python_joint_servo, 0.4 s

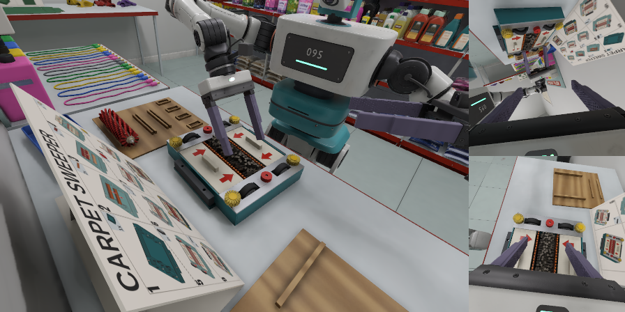R joints 112 37 -105 106 -63 50 -18, 455 2 106, 9 57 -82, 99 -17 0, 100. L joints 9 66 16 118 -43 62 -59, 407 203 261, 30 -94 -14, 94 26 21, 128. Torso joints 231. Base. Camera 821 239 428, -62 -45 -65, -64 77 8
right.servo_j([1.949, 0.639, -1.836, 1.856, -1.105, 0.870, -0.320])
right.gripper.move(0.100)
left.servo_j([0.153, 1.152, 0.284, 2.055, -0.751, 1.090, -1.030])
left.gripper.move(0.128)
torso.move(0.231)
base.move(0.000, 0.000, 0.000)

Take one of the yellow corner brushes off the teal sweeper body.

right.servo_j([1.949, 0.640, -1.835, 1.855, -1.103, 0.871, -0.322])
left.servo_j([0.489, 1.126, -0.061, 2.005, -0.852, 1.211, -1.266])
